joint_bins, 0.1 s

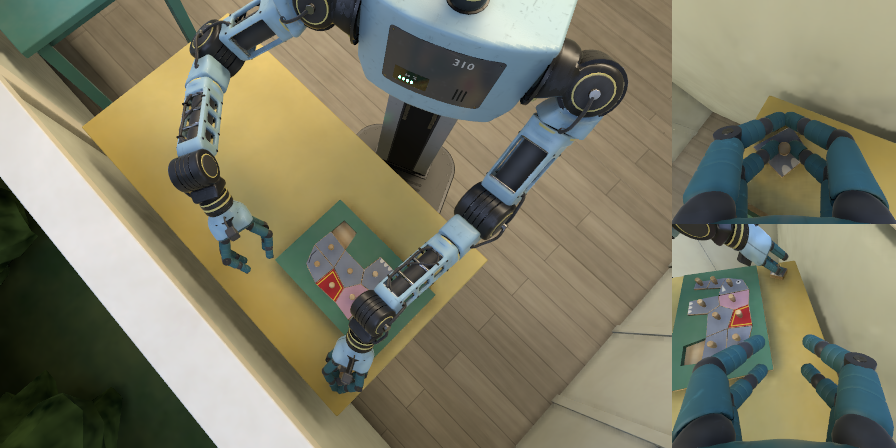R joints 21 53 -19 108 80 -65 59, 528 -212 147, 41 58 -70, 82 -57 0, 38, tips 19 -27 131, 19 27 131, -19 27 131, -19 -27 131. L joints 41 -6 -29 54 -10 -52 125, 705 57 39, 73 -1 -68, -1 -100 0, 0, tips 19 6 128, 19 -5 127, -19 -11 130, -19 12 130. Torso joints 680. Base. Camera 571 0 976, -20 -9 -97, -38 92 -1

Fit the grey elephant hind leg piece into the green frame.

128 128 128 128 128 128 128 86 128 128 128 128 128 128 128 128 128 128 128 128 127 129 129 136 130 122 125 0 128 127 128 128 129 128 128 129 127 128 127 127 128 128 128 128
